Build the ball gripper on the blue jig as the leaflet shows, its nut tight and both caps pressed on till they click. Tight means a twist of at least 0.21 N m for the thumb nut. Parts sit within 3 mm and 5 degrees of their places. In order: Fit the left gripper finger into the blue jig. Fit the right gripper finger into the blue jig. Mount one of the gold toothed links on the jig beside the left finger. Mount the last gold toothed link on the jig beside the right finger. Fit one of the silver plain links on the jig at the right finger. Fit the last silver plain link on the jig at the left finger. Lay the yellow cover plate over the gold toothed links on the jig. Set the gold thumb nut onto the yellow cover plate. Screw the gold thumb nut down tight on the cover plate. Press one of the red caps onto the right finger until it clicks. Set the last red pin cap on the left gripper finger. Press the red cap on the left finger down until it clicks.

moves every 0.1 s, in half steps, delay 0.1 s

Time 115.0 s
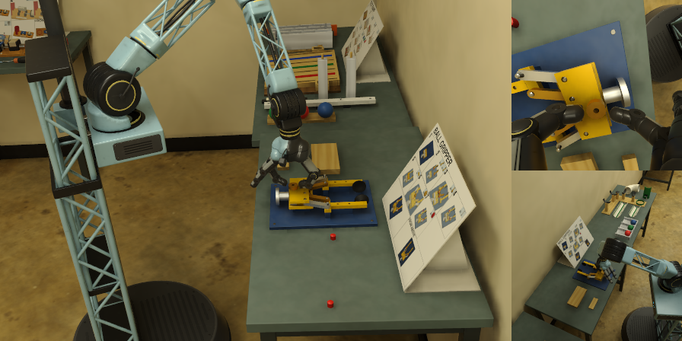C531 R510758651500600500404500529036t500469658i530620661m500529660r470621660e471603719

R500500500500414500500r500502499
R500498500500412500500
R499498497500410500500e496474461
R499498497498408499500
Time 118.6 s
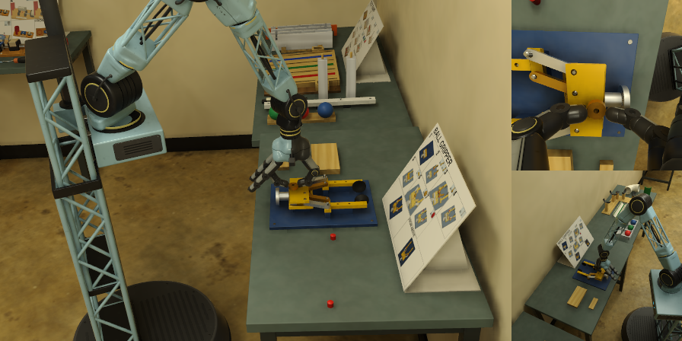C531 R510758652500600500400500506024t500475658i530624657m500523660r470625657e460586630

R499500502500530500500i500496503r500496503
R500500500500556500500t500503499i500496504m500494498r500496504
R500500500500586500500t500503499i500493506r500493506
R500500500500606500500i500493506r500493506e511488561
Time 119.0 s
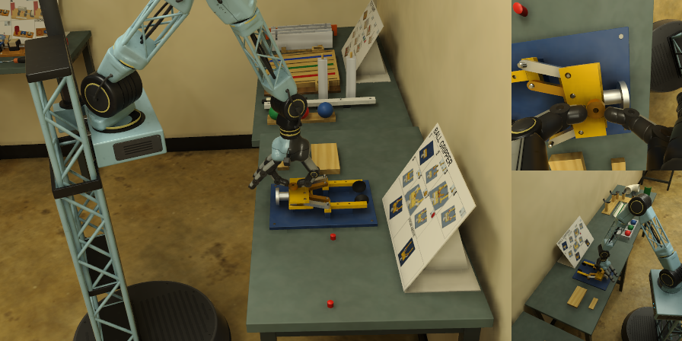C531 R510758652500600500404500528023t500474658i530621660m500521660r470621660e461585633

R502502501500614500500i500495504r500495504
R499502502500618500500
R500502500500618500500r500499501
R499502502500618500500i500498501r500498501
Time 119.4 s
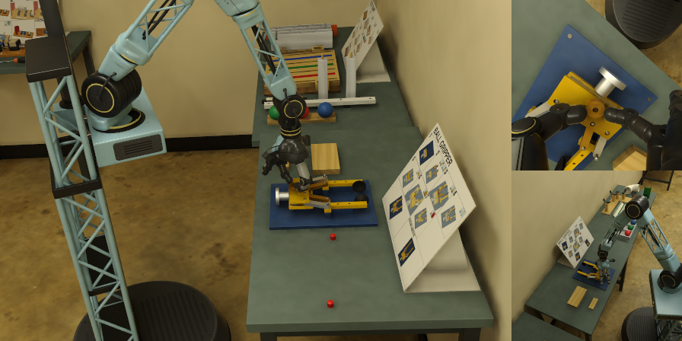C531 R511758652500600500457500590022t500474658i530615665m500520659r470615665e463583646

R499502502500618500500
R497502501500618500500i500497502r500499500
R497502501500618500500i500495503r500496503
R499502504500618500500i500494504r500493504
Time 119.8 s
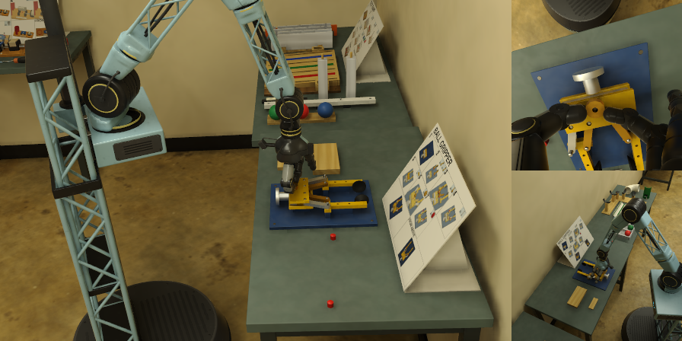C531 R511758651500600500543500590022t500474658i530613666m500520659r470613666e464582656

R499502504502618501500i500494504r500493505
R499502504502618501500i500494504r500495503e512506559
R499504504499618502500m500498499r500495502
R499504504499618502500i500498501r500498501
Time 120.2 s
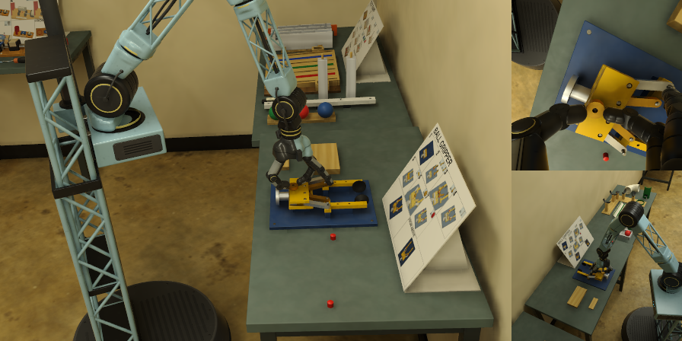C531 R511758651500600500597500523022t500474658i530606671m500519659r470606671e466582667

R499504502500618500500r500499500
R498504499500616500500i500501499m500498500r500501499
R498504499500612500500
R497504501500610500500i500500499
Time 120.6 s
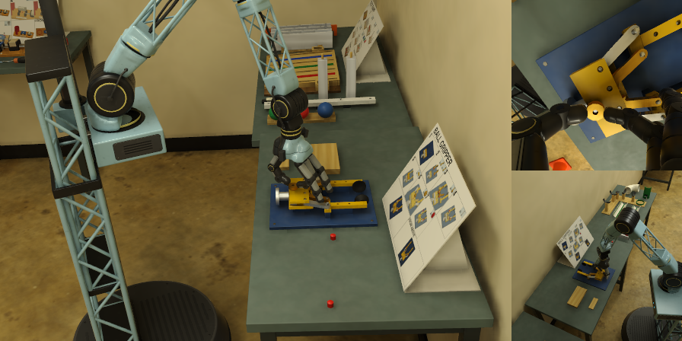C531 R511758651500600500579500439021t500475658i530604672m500520659r470604672e468584680

R497504501502606501500i500499500m500497499r500500501
R497504501501604503500
R497504503501602503500
R496504505500598500500r500499500e507526561
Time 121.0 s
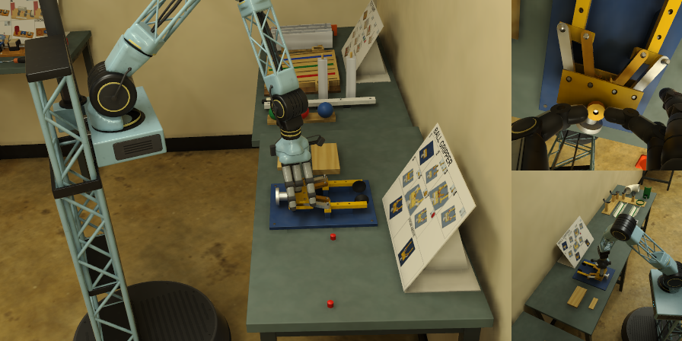C531 R511758650500600500510500400021t500475658i530604671m500520659r470605672e469588691

R497504503500596500500i500499501m500495498
R496504505499594502500t500502499i500497502m500494498r500498501
R498504506501592503500i500495503r500495503
R498504506502590501500i500494503r500493503
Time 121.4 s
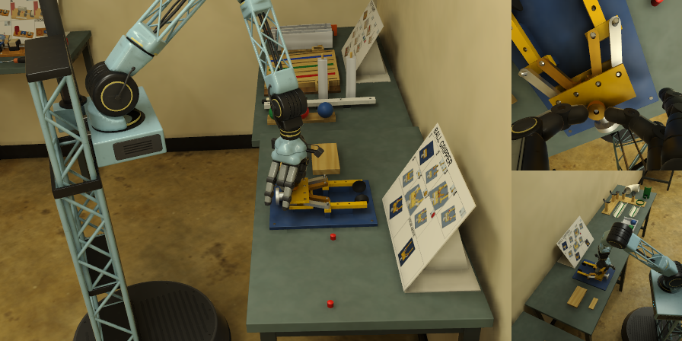C531 R511758650500600500441500420021t500476657i530603672m500521659r470603672e470593703

R498504506500590500500i500494503m500493498
R500504506499590502500r500496502e504532552
R500504506501590503500
R500504506502588501500i500498501
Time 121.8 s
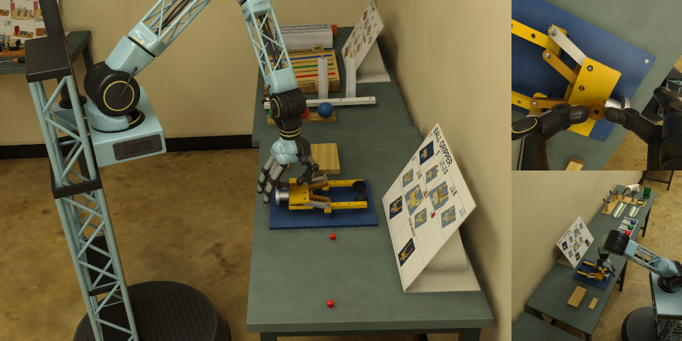C531 R510758650500600500403500476021t500476657i530596675m500521659r470596675e471598713

R501506504500582500500t500501500i500499500m500496499r500499500e504530539
R503504505500572500500t500501500i500501500m500499500r500500499
R503504505500554500500t500499500m500501500r500501499
R501504503500526500500
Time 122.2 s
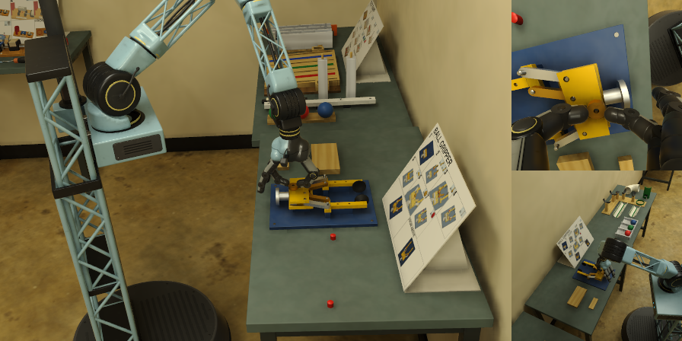C531 R510758651500600500407501536021t500476657i530595676m500521659r470595676e471604721

Rt500498500m500501500
Rt500498500m500502501
Rt500495500m500505501
Rt500495500i500512493m500507501r500512494
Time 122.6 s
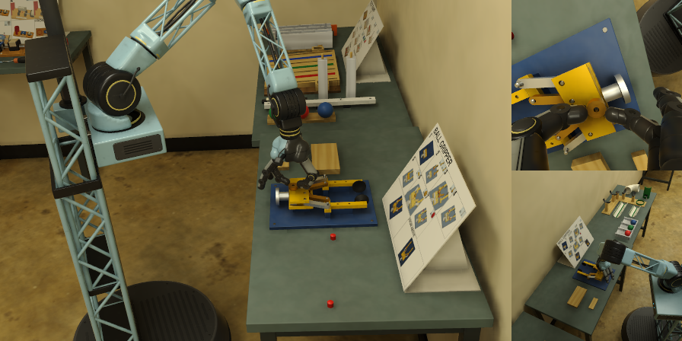C531 R510758651501600500412501547024t500475657i530597676m500522659r470596675e471605722

Ri500516490r500516491
Ri500516490m500503500r500521487
R500500500500488500500i500516489r500517488
R498500499500466500500i500512491
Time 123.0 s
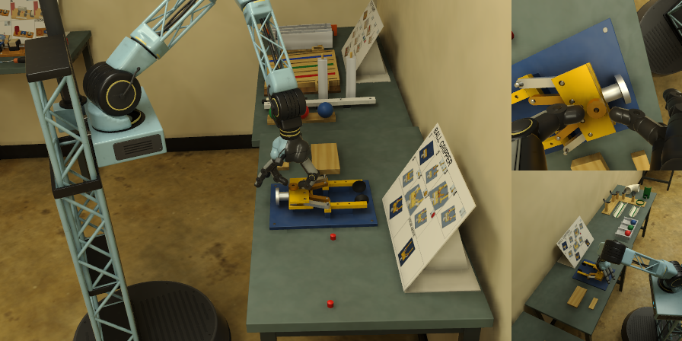C531 R510758651501600500411501547035t500470657i530610668m500529660r470611667e472605722

R498502499500442500500i500510492r500507494e500488481
R500502500500424500500r500504497
R501500498500416500500r500503498
R501500498500414500500
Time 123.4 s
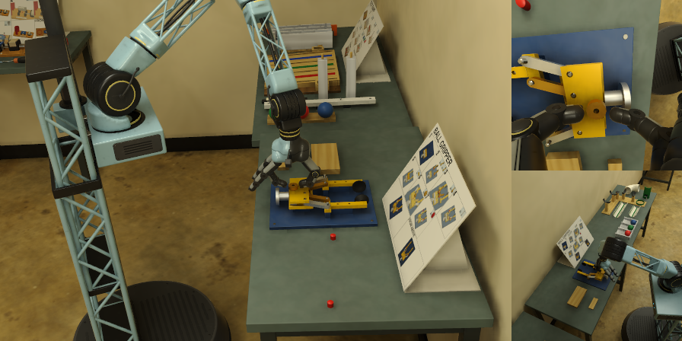C531 R510758651500600500400500509036t500470657i530623658m500529660r470623658e472602718

R501500498500412500500
R500502500500412500500
R500502500498412499500e496478463
R499500497498410499500
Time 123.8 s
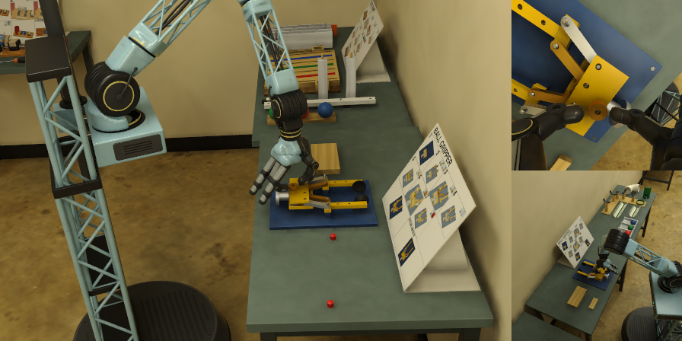C531 R510759651500600500416500446036t500470657i530624657m500529660r470625657e471596708

R500500500500410500500
R500500500500408500500
R502502501501408498500e497480453
R500500500500420500500
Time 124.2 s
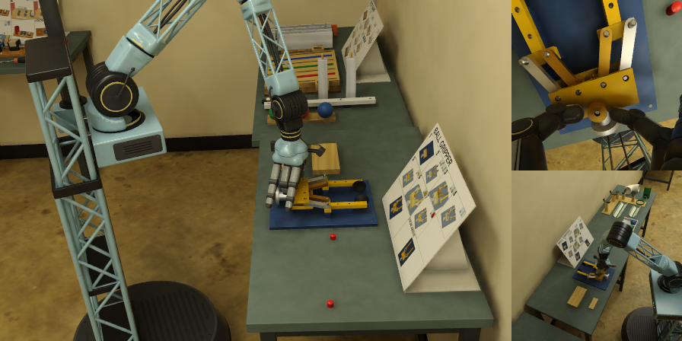C531 R511759651500600499470499405036t500470657i530624657m500529660r470625657e470591699

R500500500500436500500t500501500m500499500
R501500498500464500500t500505500m500495500
R500500500500488500500
Rm500495500
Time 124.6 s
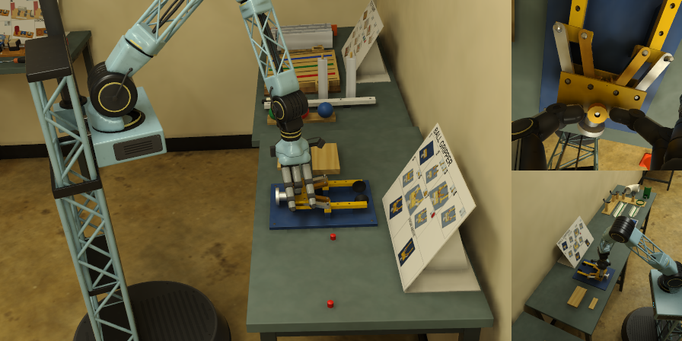C531 R511759651500600500517500401033t500471657i530624657m500528660r470625657e470589692

Rt500503500m500495500
Rm500500499
Rt500503501m500501500
Rt500503498i500498502m500491496r500499501
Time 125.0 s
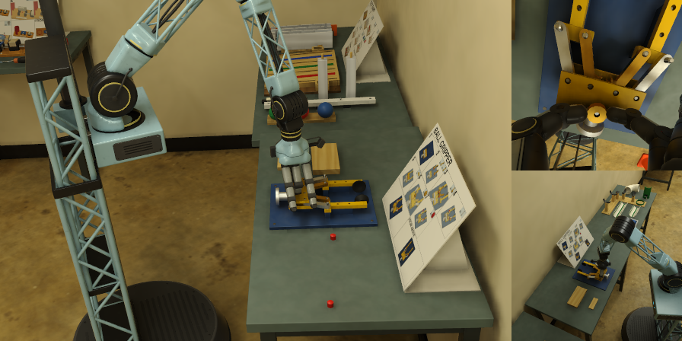C531 R511759651500600500518500402026t500474658i530624657m500524660r470625657e470589692

Rt500508495i500493506m500481491r500495504
Rt500513492m500472485r500492507
Ri500492506m500475486r500492507
Rt500514493i500492506m500474486r500492506
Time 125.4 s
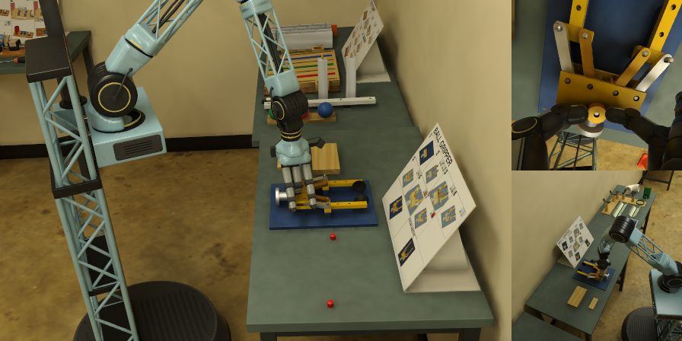C531 R511759651500600500517500402022t500476657i530619662m500522659r470620661e470589692

Ri500492506r500492506
Ri500492505r500492505
Ri500492505r500492505
Ri500492505
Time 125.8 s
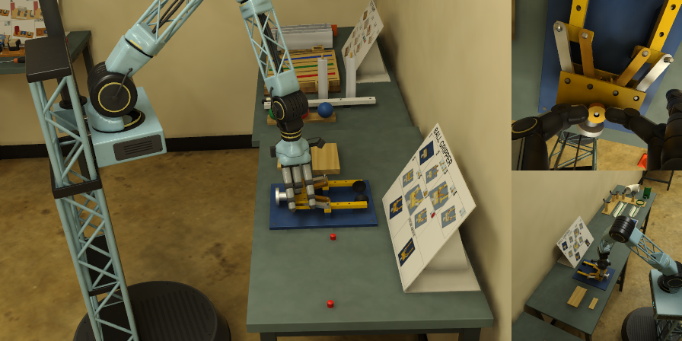C531 R511759651500600500517500402022t500476657i530610668m500522659r470611668e470589692

Ri500492505r500493504
R499500502500502500500i500493504r500494503
R499500502500516500500
R497500501500534500500r500495502
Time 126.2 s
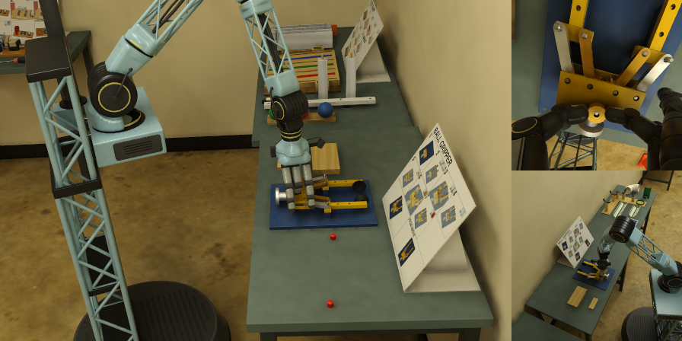C531 R511759651500600500517500401022t500476657i530601674m500522659r470602673e470589692

R497500501500556500500i500498501r500495502
R497502501500574500500
R497502503500582500500r500496502
R497502503500584500500
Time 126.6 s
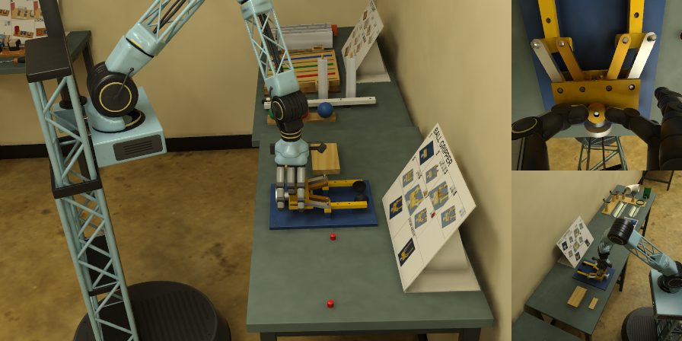C531 R511759650500600500479500402022t500476657i530598675m500522659r470597675e471591697

R499502504499584502500e505526554
R498502506499586502500
R498502506500586500500
R499502504500584500500
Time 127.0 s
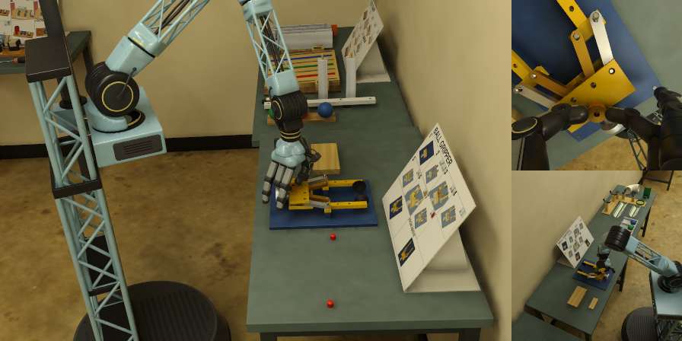C531 R510759650500600500426500433022t500476657i530598675m500522660r470594677e472596707

R501502504500570500500e504524539
R501504504500552500500
R501504503500530500500
hold
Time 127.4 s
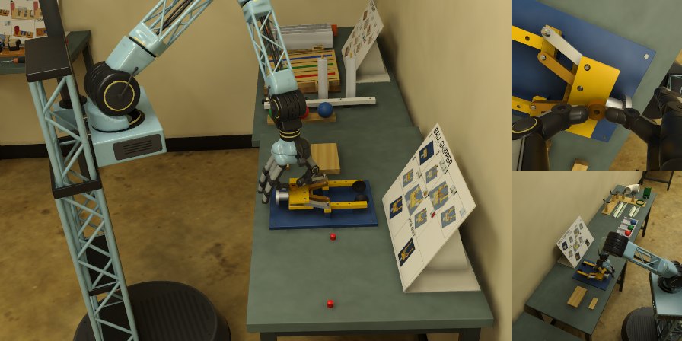C531 R510759651500600500403500477021t500476657i530598675m500522659r470594677e472599713

hold
R502506501500514500500
R502506501500528500500
R501506503500542500500
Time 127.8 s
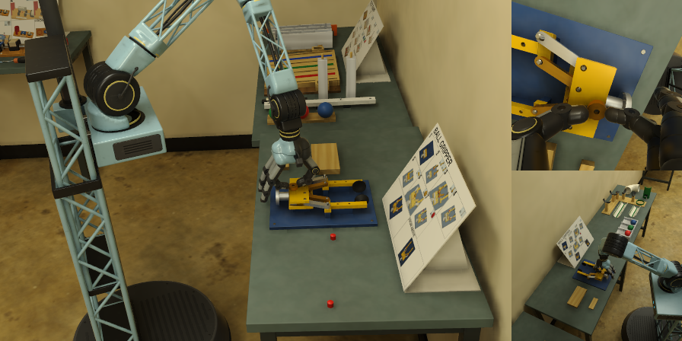C531 R510759651500600500401500484022t500476657i530598675m500522659r470594677e472600714

R501506503499552502500e504524527
R502506501499548502500
R501506498500536500500
R499506496502520501500
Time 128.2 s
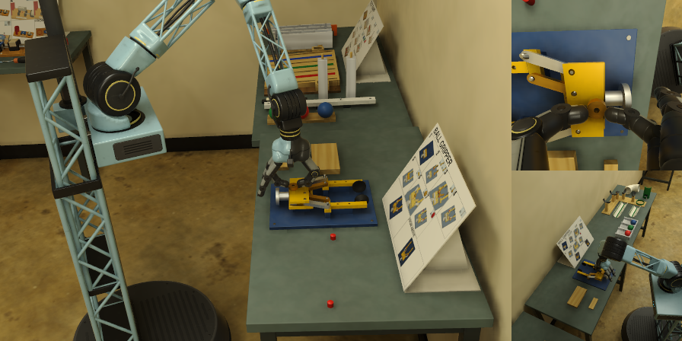C531 R510759652500600499401500515022t500476657i530598675m500521660r470594677e472603719

hold
R499506496500504500500
hold
hold
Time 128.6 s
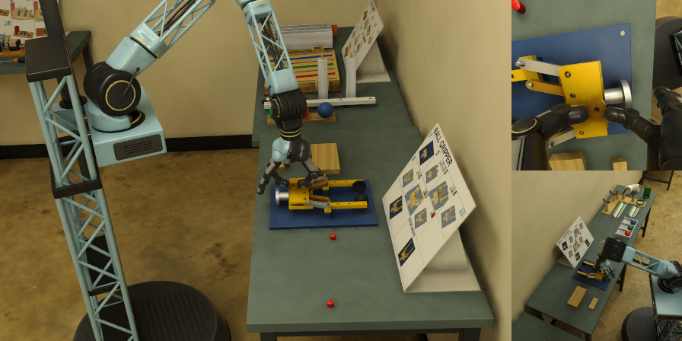C531 R510759652500600500403500523022t500476657i530598675m500521659r470594677e472603719

R499504496t500511494i500499500m500481490
R499502496t500504498m500493497
Rt500499500i500501500m500499500
R499496496i500501500m500501500
R499482496t500499500e491494508
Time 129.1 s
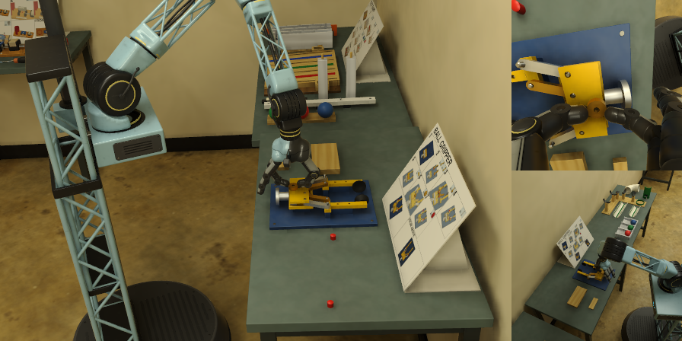C531 R510758652500600500403500523023t500475657i530598675m500522660r470594677e472603719

R502468494500500500500
R511466479500488500500t500498500i500506497m500502500r500507497
R526476456500474500500i500514491r500517491
R540498431500462500500t500499501i500515491r500519489
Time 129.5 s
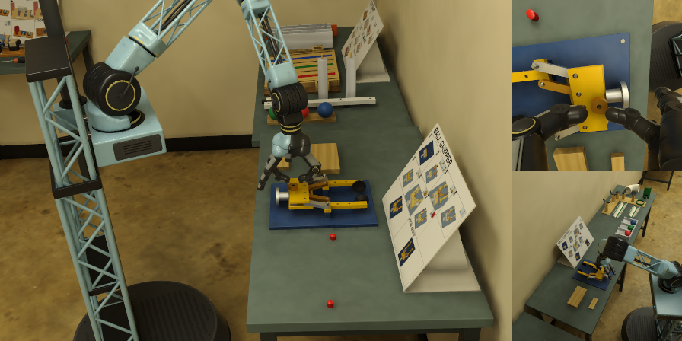C531 R512752648500600500402500517025t500474657i530601674m500523660r470597675e470600719

R549516417500452500500i500514491m500501500r500516490
R552526410500450500500i500514490r500514489
R550530407500450500500i500508493r500511491e555536419
R550532409499448497500r500508493e550540422
